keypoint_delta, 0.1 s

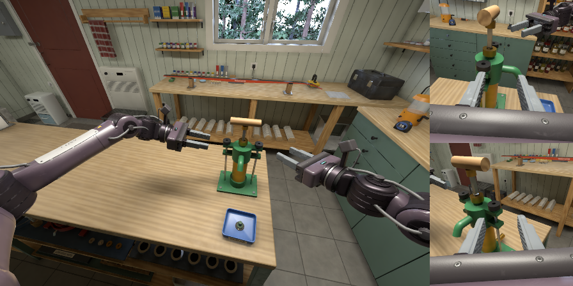R 224 331 382, -47 21 86, 88 0 48, 46. L -32 337 457, 98 20 -8, -8 0 -100, 45. Base. Camera 590, 0 60 80, 100 0 0

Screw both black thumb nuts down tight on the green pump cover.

R504498497498501498498501499 L483492473505502512497502512 B500500500
